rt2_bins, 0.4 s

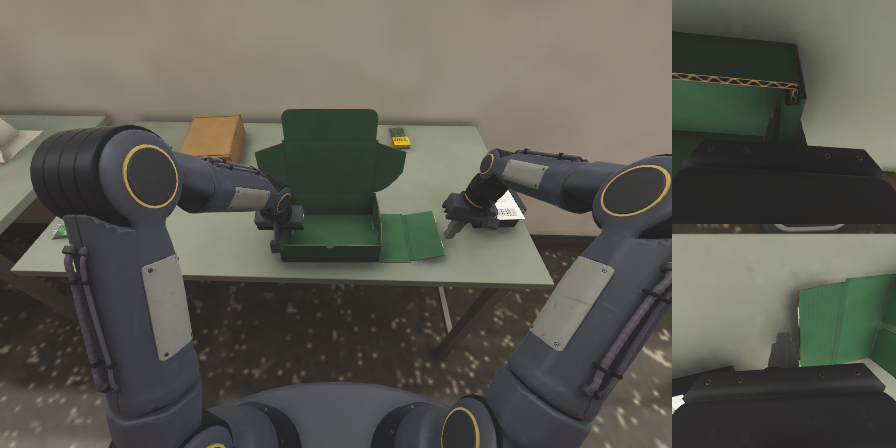R 526 -300 833, 0 21 -98, 0 98 21, 0. L 543 133 820, 32 -1 -95, 1 100 0, 9. Base. Head 0 50. Camera 47 -2 1442, 64 0 -77, 0 -100 0

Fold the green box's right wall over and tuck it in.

0 128 141 123 143 128 128 254 128 128 128 128 128 128 238 128 128 128 128 128
